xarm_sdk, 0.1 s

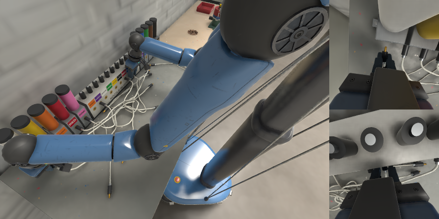R 573 -83 910, 26 0 -97, 3 -100 0, 24. L 525 488 908, 27 1 -96, 4 -100 0, 14. Base. Camera 99 460 1507, 25 -55 -80, -88 -47 5
right.set_servo_cartesian([572.6, -83.5, 910.1, 179.7, -14.8, 2.0])
right.set_gripper_position(219)
left.set_servo_cartesian([525.4, 488.5, 908.3, 179.9, -15.9, 2.1])
left.set_gripper_position(127)
base.move(0.0, 0.0, 0.0)

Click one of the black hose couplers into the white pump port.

right.set_servo_cartesian([571.4, -83.4, 910.7, 179.7, -14.6, 2.0])
right.set_gripper_position(264)
left.set_servo_cartesian([524.8, 489.1, 908.6, 179.9, -16.0, 2.1])
left.set_gripper_position(2)
base.move(-0.2, 0.0, 0.0)
